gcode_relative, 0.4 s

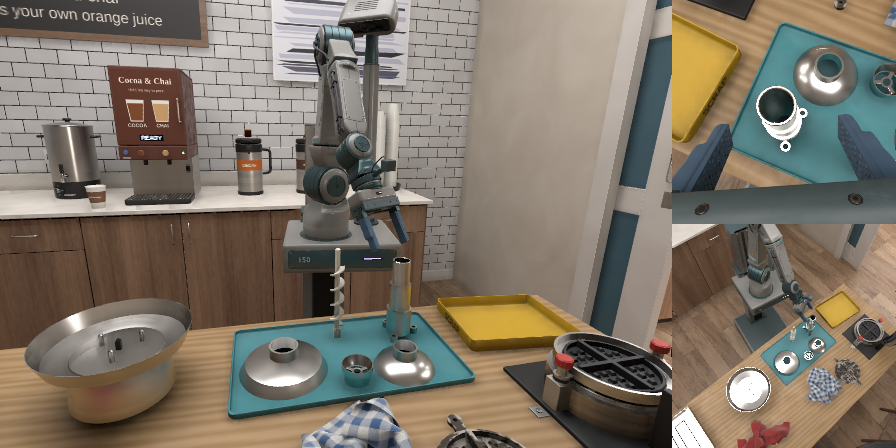R 413 124 1017, 44 32 -84, 58 -81 0, 83. Camera 1165 -52 1254, -97 7 -25, 7 100 1

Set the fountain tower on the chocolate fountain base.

G91 G1 X4.0 Y5.4 Z-9.9 A0.0 B0.0 C0.2 S76.4
